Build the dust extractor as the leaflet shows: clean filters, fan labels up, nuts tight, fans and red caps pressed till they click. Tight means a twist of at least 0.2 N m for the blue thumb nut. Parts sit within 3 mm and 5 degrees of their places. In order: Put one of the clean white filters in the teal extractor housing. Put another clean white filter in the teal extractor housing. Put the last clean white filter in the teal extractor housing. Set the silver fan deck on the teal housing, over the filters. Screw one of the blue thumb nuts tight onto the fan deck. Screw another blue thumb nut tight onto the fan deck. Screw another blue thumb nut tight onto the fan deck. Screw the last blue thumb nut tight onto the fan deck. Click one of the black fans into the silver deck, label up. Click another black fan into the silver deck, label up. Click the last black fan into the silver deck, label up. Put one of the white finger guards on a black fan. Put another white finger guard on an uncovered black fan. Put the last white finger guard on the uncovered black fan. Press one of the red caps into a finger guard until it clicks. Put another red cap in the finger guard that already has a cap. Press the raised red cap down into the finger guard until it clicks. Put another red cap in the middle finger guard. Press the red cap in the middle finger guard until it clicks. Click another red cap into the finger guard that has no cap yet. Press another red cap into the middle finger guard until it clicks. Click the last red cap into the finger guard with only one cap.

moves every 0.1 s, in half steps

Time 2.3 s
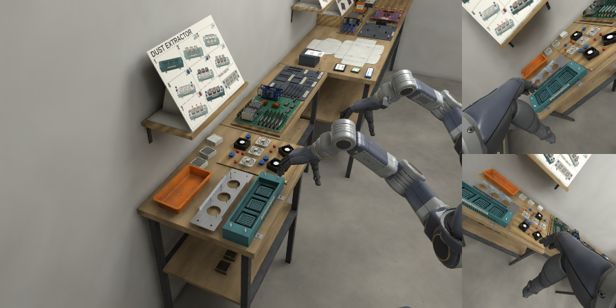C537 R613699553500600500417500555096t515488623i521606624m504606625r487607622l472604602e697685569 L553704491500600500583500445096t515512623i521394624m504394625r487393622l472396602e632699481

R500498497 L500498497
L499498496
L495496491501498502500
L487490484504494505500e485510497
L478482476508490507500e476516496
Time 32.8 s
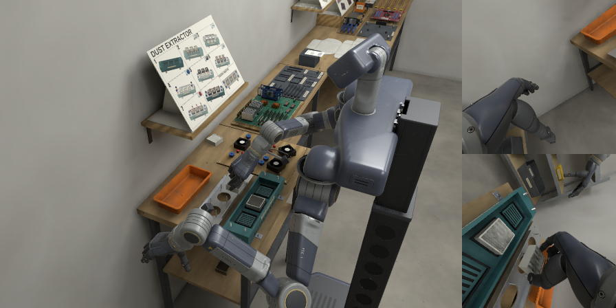C537 R502744527459588523451500413034t515513624i515579625m507545562r490542556l478542551e579721598 L452729428500600500590500456096t515512623i521394624m504394625r487393622l472396602e533723394

R542494406500494500500
R540498407500494500500
R537504410
R526522421500496500500
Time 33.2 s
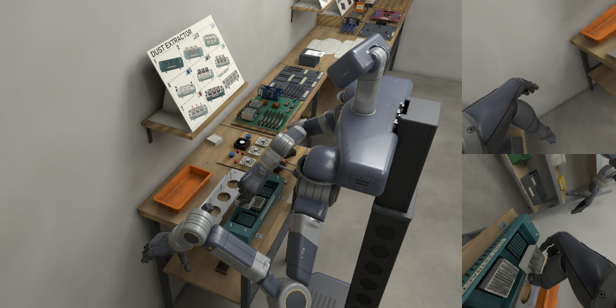C537 R510744506459588522454501411034t515513624i515579625m507545562r490542556l478542551e568725588 L452729428500600500590500456096t515512623i521394624m504394625r487393622l472396602e533723394

R513536437
R504538461
R502534480
R501520494e502502499
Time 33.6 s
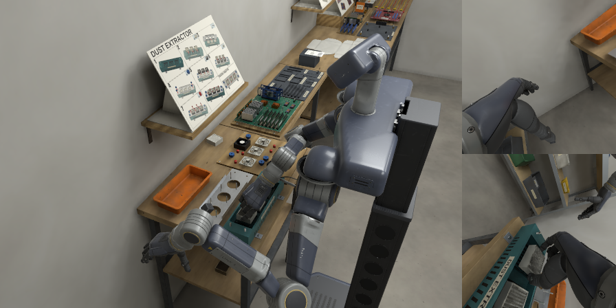C537 R510752498459588522455501411034t515513624i515579625m507545562r490542556l478542551e566729581 L452729428500600500590500456096t515512623i521394624m504394625r487393622l472396602e533723394

hold
hold
Rt499514499r499501500
hold
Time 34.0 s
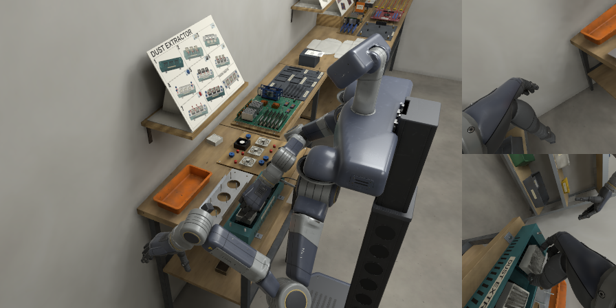C537 R510753498458588522455501411034t514513624i515579625m507545562r490543556l478542551e566728582 L452729428500600500590500455096t515512623i521394624m504394625r487393622l472396602e533723394

R503502503492494496500
R501504504485488494500
R501506504489490496500
R501508502
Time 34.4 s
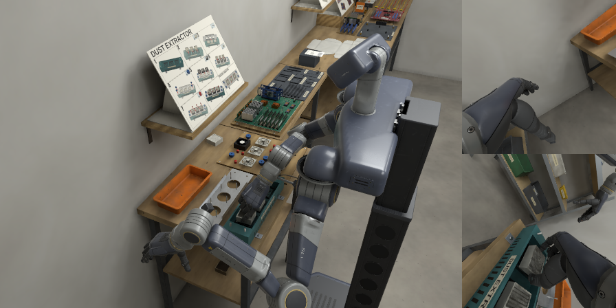C537 R510754499460591513460496408034t514513624i515579625m507545562r490543556l478542551e569728585 L452729428500600500590500456096t515512623i521394624m504394625r487393622l472396602e533723394

R503508500
R501510502
R501512502
R501512502t503514498
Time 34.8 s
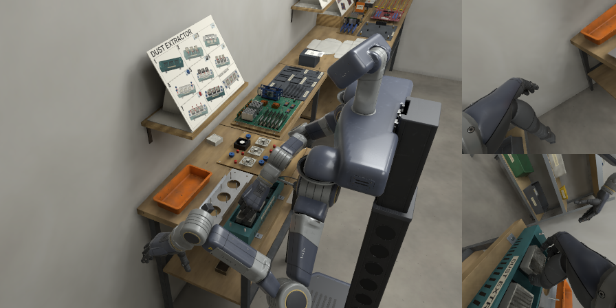C537 R510755498460591513461495408034t513513624i514579625m507545562r490543556l478542551e570729585 L452729428500600500590500456096t515512623i521394624m504394625r487393622l472396602e533723394

R501498502
hold
hold
hold
hold
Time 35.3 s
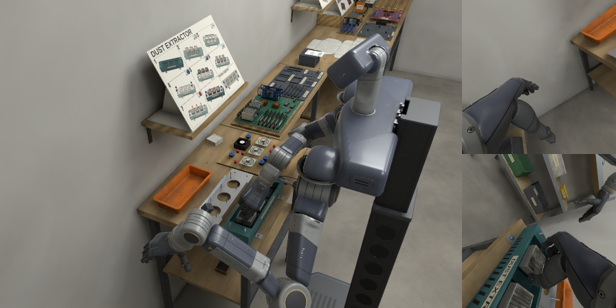C537 R510755498460591513461496408034t515513624i514579625m507545562r490543556l478542551e570729585 L452729428500600500590500455096t515512623i521394624m504394625r487393622l472396602e533723394

hold
R503490503
R503484503
R503488503
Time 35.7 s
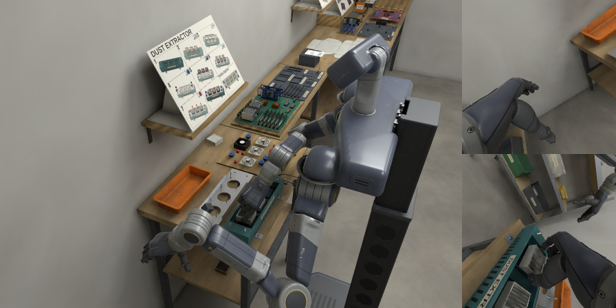C537 R510753499460591513461495408034t515513624i515579625m507545562r490543556l478542551e569728585 L452729428500600500590500456096t515512623i521394624m504394625r487393622l472396602e533723394

hold
R503498500
hold
Rt500514499
hold
R501500502497500500500
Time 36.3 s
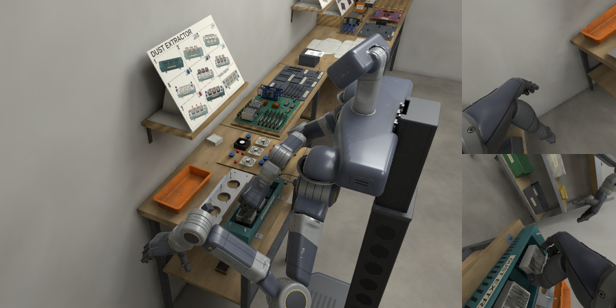C537 R510753499460591513461496408034t515513624i515579625m507545562r490543556l478542551e569728585 L452729428500600500590500456096t515512623i521394624m504394625r487393622l472396602e533723394

R500502500494502499500
R500506500496502498500
R503508500
R503510500
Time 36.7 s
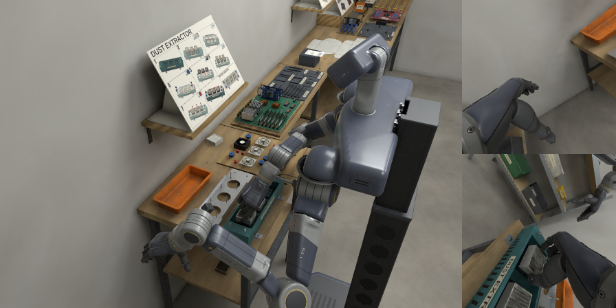C537 R510754498461592511460494409034t515513625i515579625m507545562r490543556l478542551e571729585 L452729428500600500590500456096t515512623i521394624m504394625r487393622l472396602e533723394

R501510502
R501510502
R501510502
R501498502
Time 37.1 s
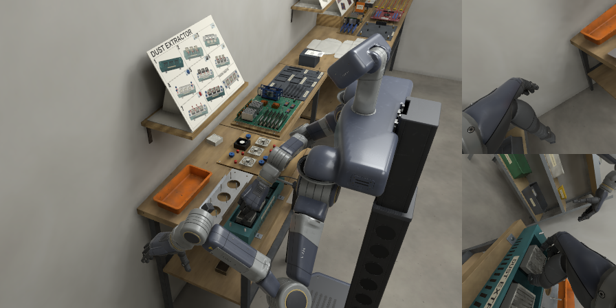C537 R510756498461591510460493409034t515513625i514579625m507545562r490543556l478542551e572730585 L452729428500600500590500456096t515512623i521394624m504394625r487393622l472396602e533723394

hold
hold
hold
hold
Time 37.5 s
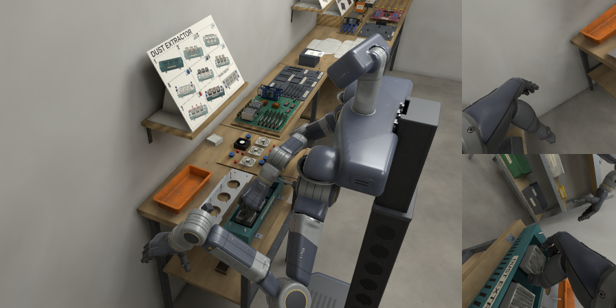C537 R510755499461591511460494409034t515513625i514579625m507545562r490543556l478542551e571729585 L452729428500600500590500455096t515512623i521394624m504394625r487393622l472396602e533723394

hold
R501490502498498501500t499514498i502487499
R501482502
hold
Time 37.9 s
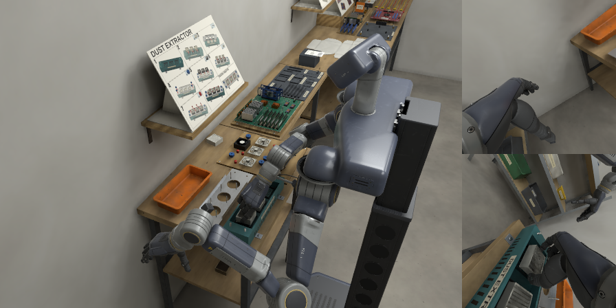C537 R510754499460591510460493408034t514513625i515579625m507545562r490543556l478542551e571729585 L452729428500600500590500456096t515512623i521394624m504394625r487393622l472396602e533723394

hold
R503498500
hold
R503498500501500502500
R504502502506506501500
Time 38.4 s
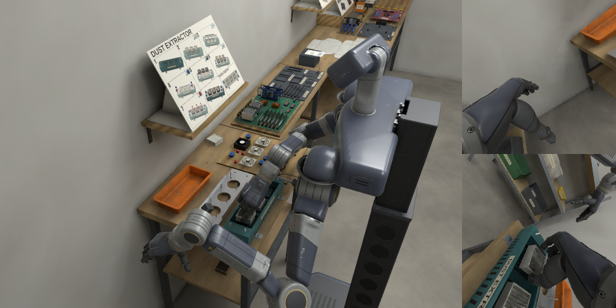C537 R510753499460591510460493408034t514514624i515579625m507545562r490543556l478542551e571729585 L452729428500600500590500456096t515512623i521394624m504394625r487393622l472396602e533723394

R506506501507512499500
R506506501
R503506500
R501508502t502514498
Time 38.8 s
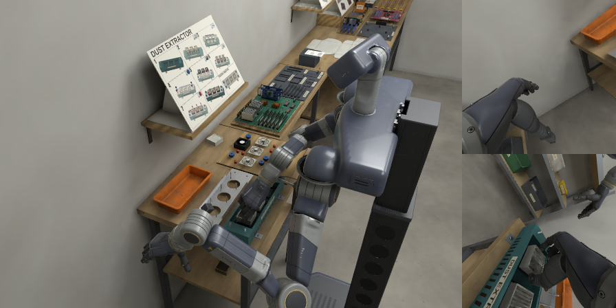C537 R510755499461591515456496410034t514514624i515579625m507545562r490543556l478542551e570730583 L452729428500600500590500456096t515512623i521394624m504394625r487393622l472396602e533723394

R503508503
R504508502
R503508500
hold
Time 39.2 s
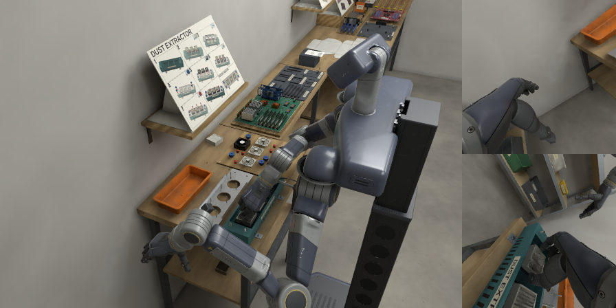C537 R510757499461591515456496410033t514514624i515580626m507545562r490543556l478542551e571731583 L452729428500600500590500456096t515512623i521394624m504394625r487393622l472396602e533723394

hold
R501500502500502500500t501509499i500489499
Rt500503500i500496500
Rt500499500i500501500
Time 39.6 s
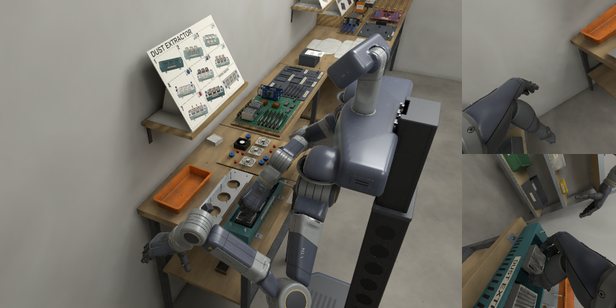C537 R510757499462591516455496411035t514513624i515582626m507545562r490543556l478542551e571731583 L452729428500600500590500456096t515512623i521394624m504394625r487393622l472396602e533723394

Rt500498500i500502500
R501498502t500497500i500503500
R503494500t500496500i500504500
R503482503t500489500i500511500m500499505r500498504l501498503
R502466512t501490500i500509500m500498507r500499504l500499503
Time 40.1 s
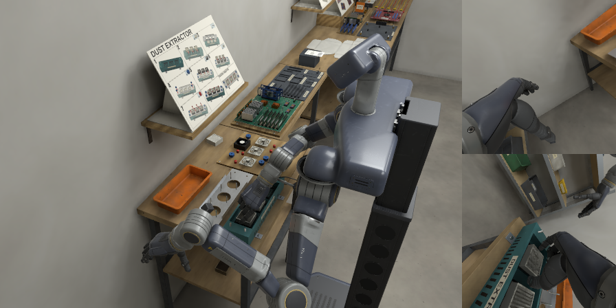C537 R510754499462591516455496411047t514506624i515590626m507544565r490542558l478541552e570730583 L452729428500600500590500456096t515512623i521394624m504394625r487393622l472396602e533723394

R494450531494510499500m500499508r500498507l501498505
R488444551490522498500m500500506l500499503
R487454573487530497500m500500505r500500504
R487470588486534496500r500500502l500500502e548502530
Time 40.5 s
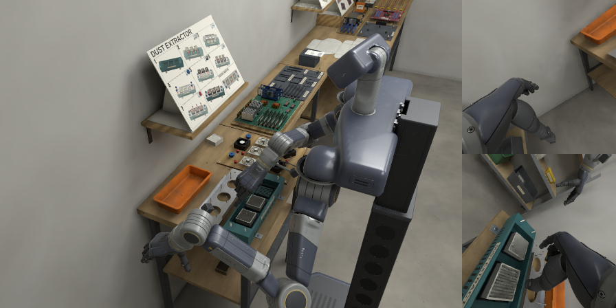C537 R508744510465592515443491419052t515501624i515593626m507544572r490540563l478540556e573729587 L452729428500600500590500456096t515512623i521394624m504394625r487393622l472396602e533723394

R488486595486534496500r500500502
R489498600486534496500
R492506600485534497500r500500501l501500502
R492510600486534496500r500500501
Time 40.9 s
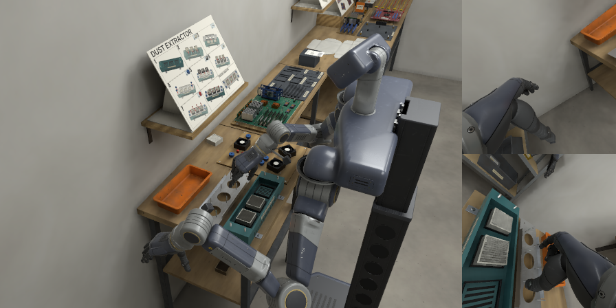C537 R505744534472595512421484440052t515501624i515593626m507543574r490540565l478540558e589732591 L452729428500600500590500456096t515512623i521394624m504394625r487393622l472396602e533723394

R491514599486534496500e561510502
R491516599486534496500l500499501
R493516599486534496500
R493516599486534496500
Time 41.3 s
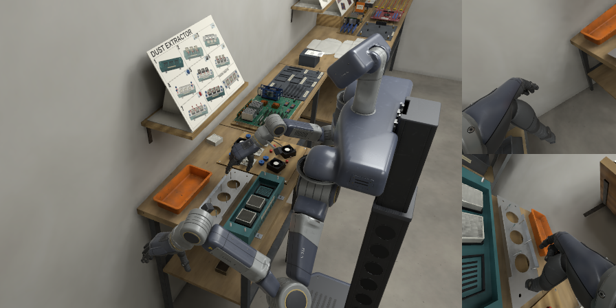C537 R503748556478597508408482465052t515501624i515593626m507543574r490540566l478539560e601734590 L452729428500600500590500456096t515512623i521394624m504394625r487393622l472396602e533723394

R493518599486534496500
R491518599486534496500
R489518597485534497500e513498503
R488516598487534497500
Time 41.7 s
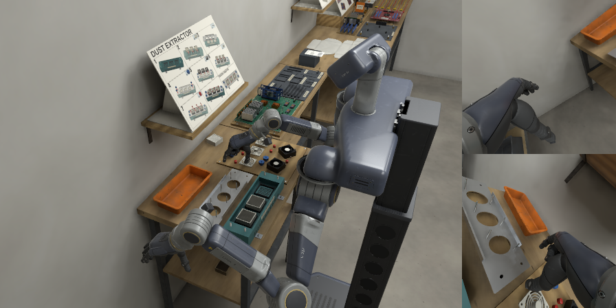C537 R501751574482598502402482488052t515501624i515593626m507543574r490540566l478539560e606735589 L452729428500600500590500456096t515512623i521394624m504394625r487393622l472396602e533723394

R486514600487534497500
R482514598486534496500
R478512596486534496500
R475510596486534496500
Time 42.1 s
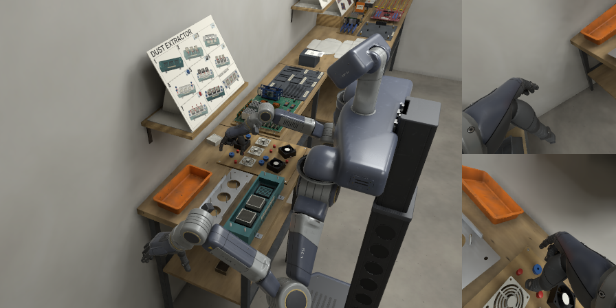C537 R496755599485599494403487519052t515501624i515593626m507543574r490540566l478539560e604733592 L452729428500600500590500456096t515512623i521394624m504394625r487393622l472396602e533723394

R470508595487534497500e468474527
R466506593487534497500e460468527
R460502590486534499500e449464526
R452498586486534499500
